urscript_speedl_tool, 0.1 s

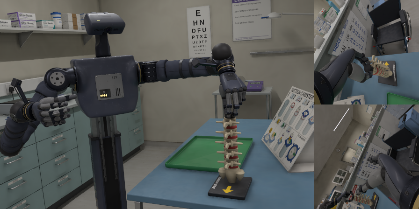R -276 139 959, 98 -17 1, 3 9 -100, 96, tips 15 -12 123, 21 106 124, 4 106 125, -13 107 122, -28 104 102. L 226 231 1062, 0 100 1, -11 -1 99, 23, tips 17 -27 124, 23 -65 126, 6 -66 125, -10 -40 57, -21 -41 52. Camera 492, -1 17 99, 100 7 0

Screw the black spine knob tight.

speedl(in_tool([0.000, 0.000, 0.001, 0.00, 0.00, 0.00]), a=5) # right
rq_move(0) # right
set_thumb([0.000, 0.000, 0.000]) # right
set_index([0.000, 0.000, 0.000]) # right
set_middle([0.000, 0.000, 0.000]) # right
set_ring([0.000, 0.000, 0.000]) # right
set_little([0.000, 0.000, 0.000]) # right
speedl(in_tool([0.001, -0.003, 0.003, -0.02, 0.01, 1.70]), a=5) # left
rq_move(232) # left
set_thumb([0.000, 0.000, 0.000]) # left
set_index([0.000, 0.000, 0.000]) # left
set_middle([0.000, 0.000, 0.000]) # left
set_ring([0.000, 0.000, 0.000]) # left
set_little([0.000, 0.000, 0.000]) # left
